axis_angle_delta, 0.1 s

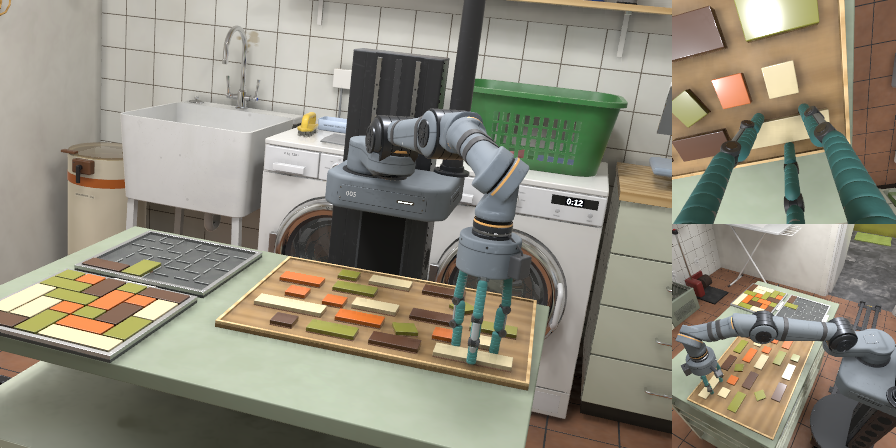R 635 349 29, 0 0 -100, -53 85 0, 59. Camera 1891 456 573, -92 -27 -27, -31 95 9

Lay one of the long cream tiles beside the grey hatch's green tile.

position: -0.1 -1.2 1.8; rotation: 0.33 -0.88 0.33 0.1; gripper: 5.0
